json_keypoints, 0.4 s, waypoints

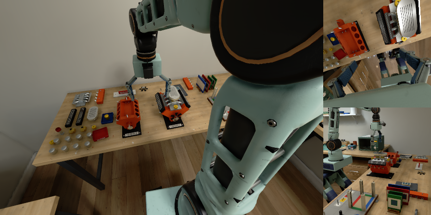R 418 111 1035, 0 0 -100, 0 -100 0, 138. Base. Camera 0 123 1391, 70 -11 -71, -15 -99 0
{"arm": {"points": [418.0, 110.8, 1155.1, 418.1, 189.7, 1035.0, 418.1, 31.7, 1035.2]}, "base": [0.0, 0.0, 0.000]}

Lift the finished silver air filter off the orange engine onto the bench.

{"arm": {"points": [418.2, 110.8, 1155.1, 418.2, 189.8, 1035.1, 418.2, 31.8, 1035.1]}, "base": [1.9, -35.3, 0.062]}
